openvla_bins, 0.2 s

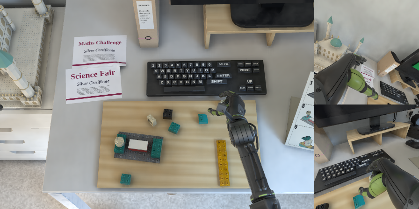R 205 -6 1434, -52 -6 85, 60 -73 31, 34, tips 15 13 124, 15 80 125, 6 44 74, -10 40 66, -21 39 59. L -451 -39 1142, 86 -21 47, 43 79 -44, 96, tips 15 12 123, 21 -106 124, 4 -106 125, -13 -107 122, -28 -104 102. Base. Camera 1395, -5 -41 -91

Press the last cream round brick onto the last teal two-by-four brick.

146 126 142 128 130 135 91 128 128 128 128 128 128 128 128 128 128 128 128 128 128 128 128 128 128 128 128 128 255 128 128 128 128 128 128 128 128 128 128 128 128 128 128 128 128 128 128
